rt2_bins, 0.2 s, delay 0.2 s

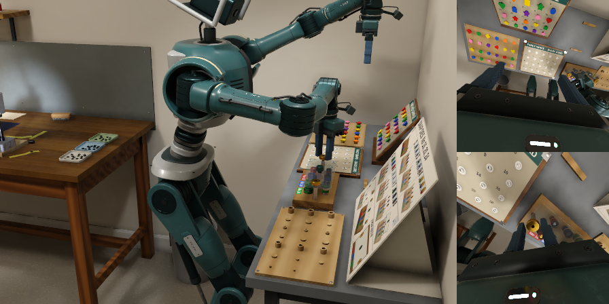R 395 -22 81, 0 0 -100, 77 -64 0, 31. L 501 226 343, 0 0 -100, 0 -100 0, 110. Base. Camera 500 -1527 655, -25 90 -36, 97 26 -1

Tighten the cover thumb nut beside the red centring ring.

0 128 128 128 128 127 59 208 128 128 128 128 128 128 0 128 128 128
